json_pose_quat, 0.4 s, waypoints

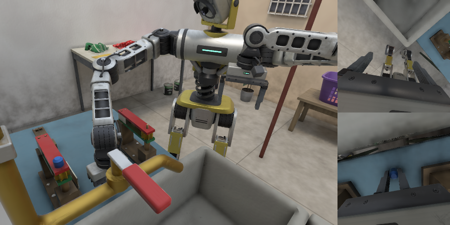R 551 -223 19, 0 0 -100, 85 -53 0, 22. L 294 121 278, 0 0 -100, 0 -100 0, 110. Base. Camera 942 42 568, -85 -20 -49, -26 96 6
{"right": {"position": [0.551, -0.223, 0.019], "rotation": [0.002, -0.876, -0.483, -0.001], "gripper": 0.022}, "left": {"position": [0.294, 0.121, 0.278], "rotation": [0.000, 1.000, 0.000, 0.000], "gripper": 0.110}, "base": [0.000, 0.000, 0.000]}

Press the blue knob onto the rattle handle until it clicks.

{"right": {"position": [0.533, -0.217, 0.065], "gripper": 0.000}}
